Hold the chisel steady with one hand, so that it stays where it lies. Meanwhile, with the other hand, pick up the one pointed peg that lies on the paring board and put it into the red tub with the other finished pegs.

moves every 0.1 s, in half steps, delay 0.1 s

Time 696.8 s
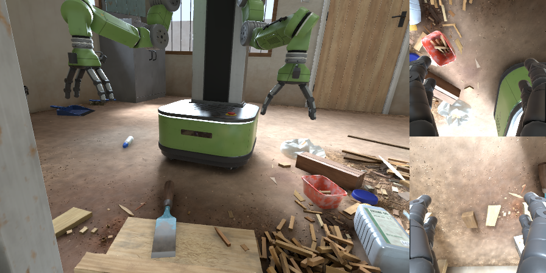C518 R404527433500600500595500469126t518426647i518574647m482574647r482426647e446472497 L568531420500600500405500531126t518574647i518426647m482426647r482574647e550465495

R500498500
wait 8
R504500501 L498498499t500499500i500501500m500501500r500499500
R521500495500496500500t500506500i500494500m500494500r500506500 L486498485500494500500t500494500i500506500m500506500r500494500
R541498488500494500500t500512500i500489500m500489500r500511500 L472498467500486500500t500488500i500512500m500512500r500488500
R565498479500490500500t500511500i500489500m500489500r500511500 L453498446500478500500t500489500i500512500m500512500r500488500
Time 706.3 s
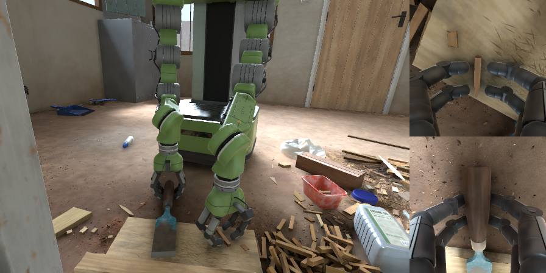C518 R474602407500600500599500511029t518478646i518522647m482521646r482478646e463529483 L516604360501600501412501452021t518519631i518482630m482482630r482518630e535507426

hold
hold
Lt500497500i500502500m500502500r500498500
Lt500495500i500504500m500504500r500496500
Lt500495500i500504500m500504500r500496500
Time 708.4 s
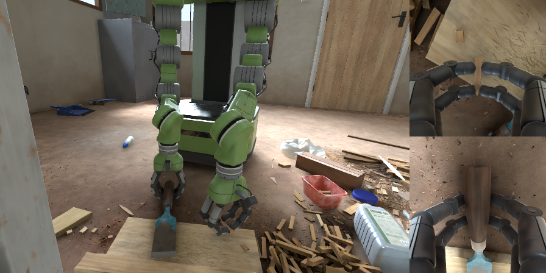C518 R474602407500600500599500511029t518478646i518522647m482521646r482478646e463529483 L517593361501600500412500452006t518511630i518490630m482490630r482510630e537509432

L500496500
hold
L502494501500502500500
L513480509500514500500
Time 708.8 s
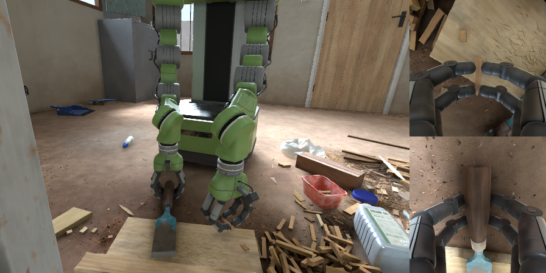C518 R474602407500600500599500511029t518478646i518522647m482521646r482478646e463529483 L518593361501600500412501452006t518511630i518490630m482490630r482510630e537509432

L530462520500526500500t500497499m500504498r500496499
L557450534500540500500
L577446547500552500500
L593452556502558501500
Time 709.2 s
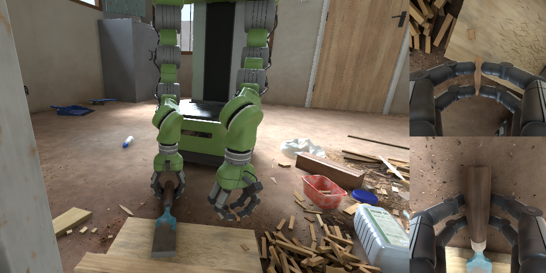C518 R474602407500600500599500511029t518478646i518522647m482521646r482478646e463529483 L526585366500600500404500472006t518511630i518490630m482490630r482510630e544513443

L598462559503560500500e541526565
L601472559501560498500e537526564
L602478560501558498500e532522561
L604484561501558498500e529516559
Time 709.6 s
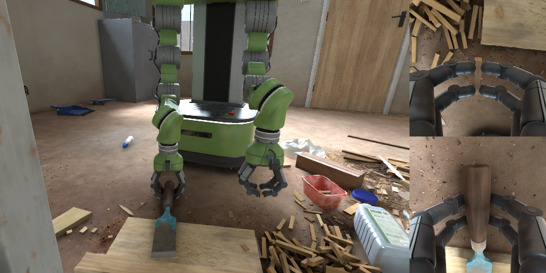C518 R474602407500600500599500511029t518478646i518522647m482521646r482478646e463529483 L546578378500600499401500514006t518511630i518490630m482490630r482510630e551518457

L603490563501560498500e525516553
L604494564503560500500e520516550
Re500502500 L605496563503560500500e518516543
L604500561501558498500
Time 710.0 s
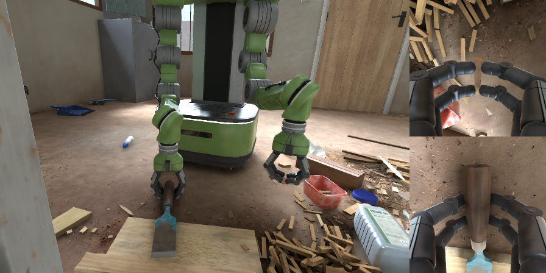C518 R474602407500600500599500511029t518478646i518522647m482521646r482478646e463529483 L567575391499600499415500553006t518511630i518490630m482490630r482510630e556522468

L604502561501558498500
L603508563501560498500
L603512563501560498500t500497498i500504499m500505497r500497499
L603516563501558498500
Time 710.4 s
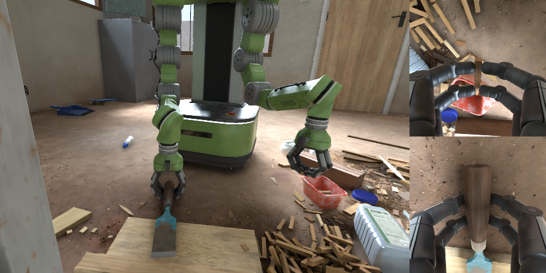C518 R474602407500600500599500511029t518478646i518522647m482521646r482478646e463529483 L588577404499600500445500583006t518511630i518490630m482490630r482510630e558524474

L599518558501556498500
L582522548501548498500
L560520534500536497500
L535512520500520497500
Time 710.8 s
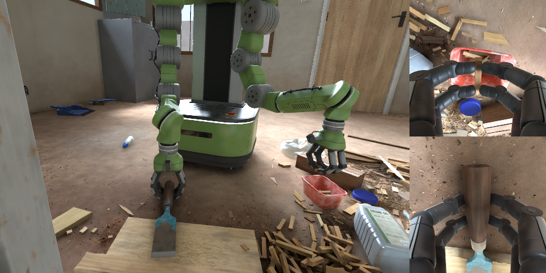C518 R474602407500600500599500511029t518478646i518522647m482521646r482478646e463529483 L606581415499600500478500598005t518511630i518490630m482490630r482510631e560527476

hold
L502500501
hold
L499504502
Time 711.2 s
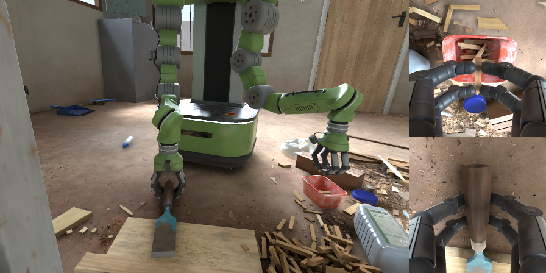C518 R474602407500600500599500511029t518478646i518522647m482521646r482478646e463529483 L609582416500600500484500599005t518511630i518490630m482490630r482510631e561527476

L494524501
L492548501
L493566500
L496572499
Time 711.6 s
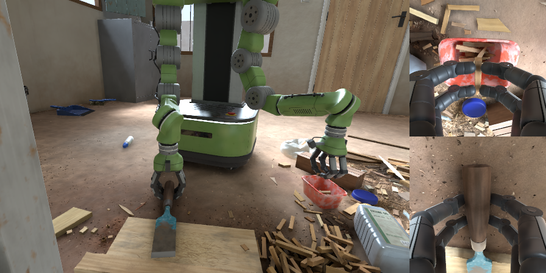C518 R474602407500600500599500511029t518478646i518522647m482521646r482478646e463529483 L608589416500600500484500599005t518511630i518490630m482490630r482510631e560529476

L497558500
L499540502t500498499i500503499m500504498r500497499
L500518500t500499500i500501500m500501500r500499500
Lt500501500i500499500m500499500r500501500
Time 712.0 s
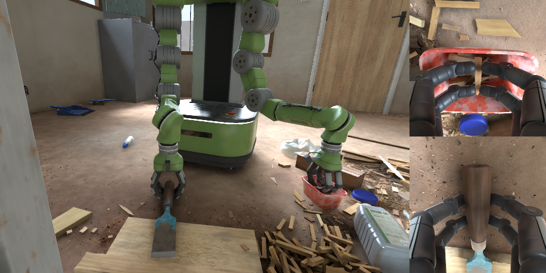C518 R474602407500600500599500511029t518478646i518522647m482521646r482478646e463529483 L607600416500600500484500599005t518511630i518490630m482490630r482510631e560530476

Lt500501500i500499500m500498500r500502500
Lt500502500i500498500m500497500r500503500
Lt500503500i500497500m500497500r500503500
Lt500504500i500496500m500496500r500505500
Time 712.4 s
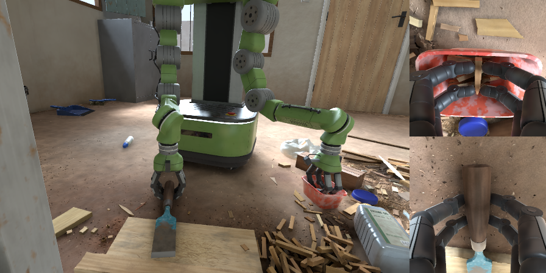C518 R474602407500600500599500511029t518478646i518522647m482521646r482478646e463529483 L607600416500600500484500599009t518513631i518488631m482488630r482512631e560530476

Li500496500m500496501
Lt500502500
hold
L500496500m500499500
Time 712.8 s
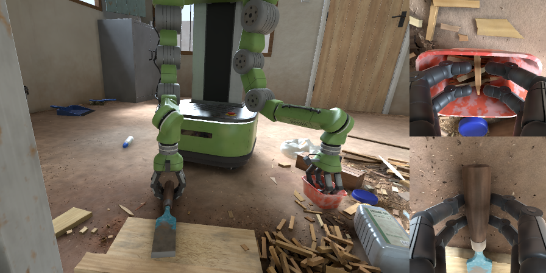C518 R474602407500600500599500511029t518478646i518522647m482521646r482478646e463529483 L607600416500600500484500599017t518517631i518484631m482484630r482516631e560530476

L500482500
L500466500
L500442500
L501422498
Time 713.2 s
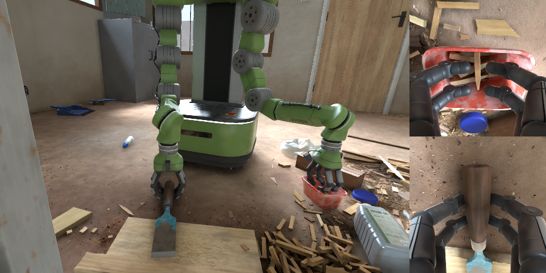C518 R474602407500600500599500511029t518478646i518522647m482521646r482478646e463529483 L607594416500600500484500599018t518517631i518483631m482483630r482517631e559529477

L500410500
L500410500
L500424500e507488490
L502444501
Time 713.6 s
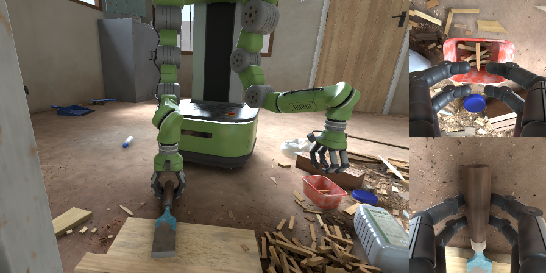C518 R474602407500600500599500511029t518478646i518522647m482521646r482478646e463530483 L607577416501600500484501599018t518517631i518483631m482483630r482517631e560526476

L500470500
L500488500
L500498500
hold
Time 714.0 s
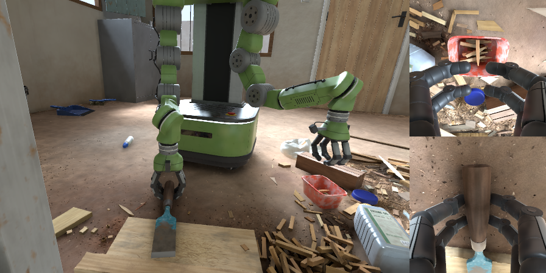C518 R474602407500600500599500511029t518478646i518522647m482521646r482478646e463530483 L607573416500600500484500599018t518517631i518483631m482483630r482517631e561525476

Rt500509497i500487496m500488496r500513496 Lt500502500i500497500m500497500r500503500
Rt500503499i500495499m500496499r500504499 Lt500508500i500492500m500492500r500508500
Rt500499500i500501500m500501500r500499500 Lt500513500i500487500m500487500r500513500
Rt500499500i500501500m500501500r500499500 Lt500515505i500484505m500484505r500516505
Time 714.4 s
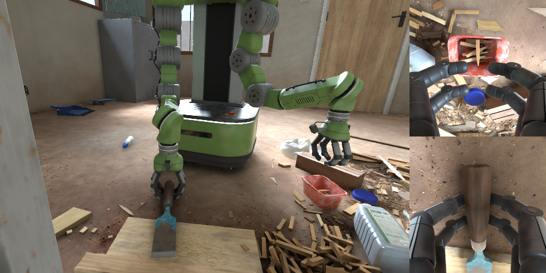C518 R474601407500600500599500511030t518477646i518523647m482522647r482478647e463530483 L608573416500600500484500599028t518522631i518479631m482479630r482521631e561525475

Rt500498500i500502500m500502500r500498500 Lt500511504r500512504
Rt500498500i500502500m500502500r500498500 Lt500506503r500507503
Rt500495500i500506500m500506500r500494500 Lt500502501
Rt500494500i500507500m500508500r500492500
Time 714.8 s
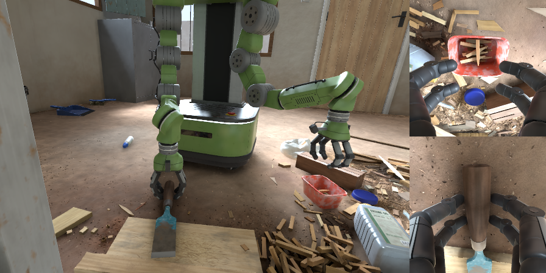C518 R474601407500600500599500511037t518473647i518526647m482526647r482474647e463530483 L608573416500600500484500599055t518535635i518465636m482465635r482535635e561525475

Rt500495500m500506500
hold
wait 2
R500496500t500497500i500502500m500503500r500498500
R499484502t500492500i500508500m500508500r500493500
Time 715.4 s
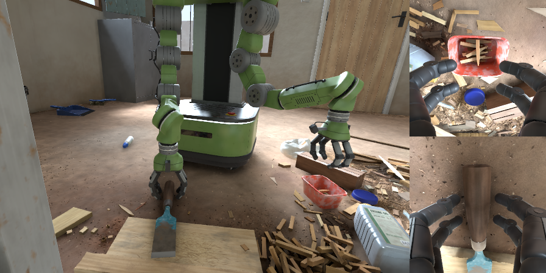C518 R474601407500600500599500511048t518468647i518532647m482532647r482468647e463530483 L608573416500600500484500599055t518535635i518465636m482465635r482535635e561525475

R499466502t500489500i500511500m500511500r500490500
R498442503
R499422504
R499414512
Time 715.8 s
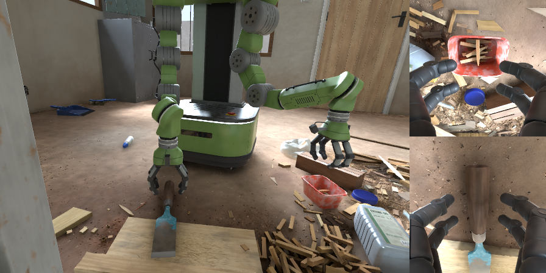C518 R474595408500600500599500511067t518458647i518541647m482541647r482459647e463530484 L608573416500600500484500599055t518535635i518465636m482465635r482535635e561525475

R499414519
R496430522
R496452522
R498476513
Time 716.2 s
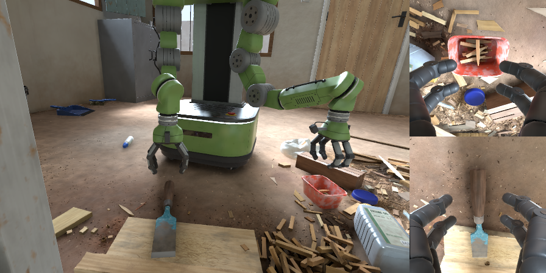C518 R474577412500600499599500511070t518457647i518543647m482543647r482458647e463530487 L608573416500600500484500599055t518535635i518465636m482465635r482535635e561525475

hold
hold
hold
hold
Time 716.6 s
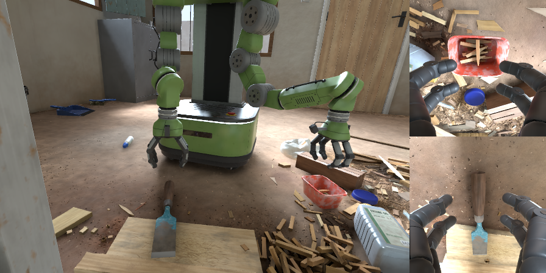C518 R473575413500600500599500511070t518457647i518543647m482543647r482458647e463530487 L608573416500600500484500599055t518535635i518465636m482465635r482535635e561525475

hold
hold
hold
hold
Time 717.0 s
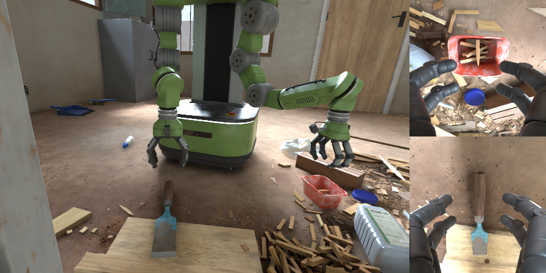C518 R473575413500600500599500511070t518457647i518543647m482543647r482458647e463530487 L608573416500600500484500599055t518535635i518465636m482465635r482535635e561525475

hold
hold
hold
hold
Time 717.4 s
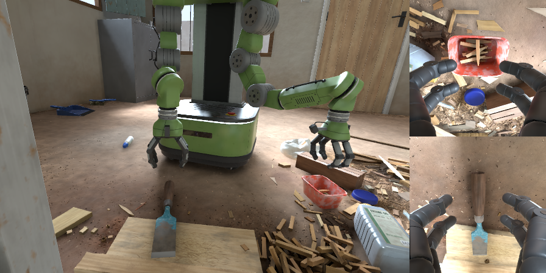C518 R473575413500600500599500511070t518457647i518543647m482543647r482458647e463530487 L608573416500600500484500599055t518535635i518465636m482465635r482535635e561525475

done
